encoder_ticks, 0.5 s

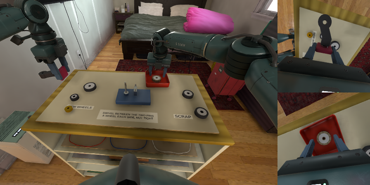R joints 98 14 -107 49 -83 75 -130, 656 -148 54, 20 -5 -98, -26 -96 0, 64. L joints 99 43 -84 77 93 -103 118, 540 276 155, 0 1 -100, 99 -12 0, 48. Torso joints 259. Base. Head -4 42. Camera 113 -6 413, 74 -5 -67, -7 -100 0
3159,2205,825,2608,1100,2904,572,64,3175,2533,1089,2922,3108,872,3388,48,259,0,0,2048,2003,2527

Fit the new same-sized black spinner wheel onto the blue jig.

3259,2411,793,2946,1123,2947,780,72,3175,2533,1089,2922,3108,871,3388,38,259,0,0,2048,2003,2527
